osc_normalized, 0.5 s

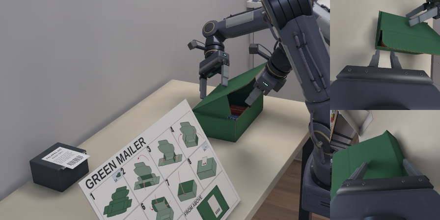R 567 -47 105, -38 68 -62, 79 -11 -60, 105. L 384 29 149, 59 -1 -81, 15 -98 13, 30. Base. Camera -305 1340 832, 55 -71 -44, -81 -59 -6

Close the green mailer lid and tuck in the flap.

[0.000, 0.000, 0.000, 0.000, 0.000, 0.000, -0.90, -0.055, -0.155, 0.126, -0.191, 0.532, -0.056, 1.00, 0.000, 0.000, 0.000]
